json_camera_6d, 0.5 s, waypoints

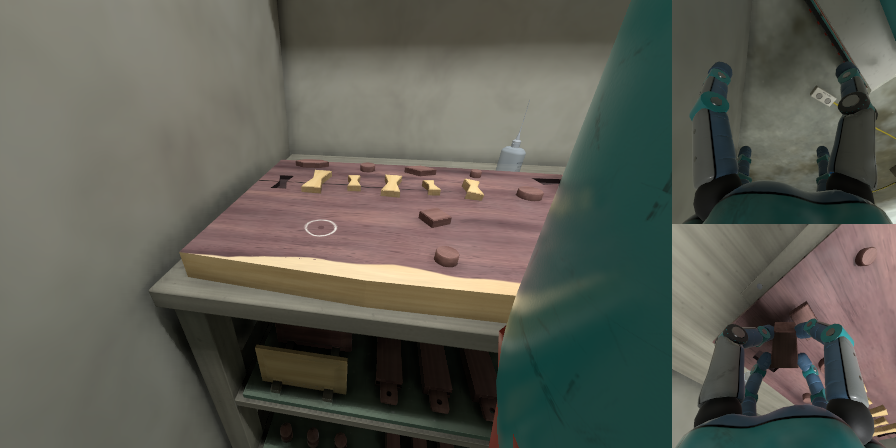R 452 -93 445, 1 87 50, -100 -2 5, 37, tips 0 -21 122, 24 0 122, 0 30 123, -28 0 123. L -205 775 -18, 0 86 50, 62 -40 68, 126, tips 0 73 123, 73 0 123, 0 -73 123, -73 0 123. Base. Head -52 30. Camera 1039, 0 -86 -50
{"right": {"position": [0.452, -0.093, 0.445], "rotation": [-0.053, 0.499, -0.865, -0.998, -0.016, 0.052], "gripper": 0.037, "thumb": [0.000, -0.021, 0.122], "index": [0.024, 0.000, 0.122], "middle": [0.000, 0.030, 0.123], "ring": [-0.028, 0.000, 0.123]}, "left": {"position": [-0.205, 0.775, -0.018], "rotation": [-0.787, -0.310, 0.533, 0.617, -0.397, 0.680], "gripper": 0.126, "thumb": [0.000, 0.073, 0.123], "index": [0.073, 0.000, 0.123], "middle": [0.000, -0.073, 0.123], "ring": [-0.073, 0.000, 0.123]}, "base": [0.000, 0.000, 0.000], "head": [-0.909, 0.527]}

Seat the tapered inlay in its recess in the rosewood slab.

{"right": {"position": [0.433, -0.119, 0.490], "rotation": [0.520, 0.422, -0.742, -0.854, 0.271, -0.445], "gripper": 0.022, "thumb": [0.000, -0.013, 0.119], "index": [0.012, -0.001, 0.118], "middle": [0.002, 0.017, 0.119], "ring": [-0.017, -0.001, 0.119]}, "left": {"position": [-0.205, 0.775, -0.018], "rotation": [-0.787, -0.311, 0.533, 0.617, -0.397, 0.680], "gripper": 0.126, "thumb": [0.000, 0.073, 0.123], "index": [0.073, 0.000, 0.123], "middle": [0.000, -0.073, 0.123], "ring": [-0.073, 0.000, 0.123]}, "base": [0.000, 0.000, 0.000], "head": [-0.908, 0.527]}
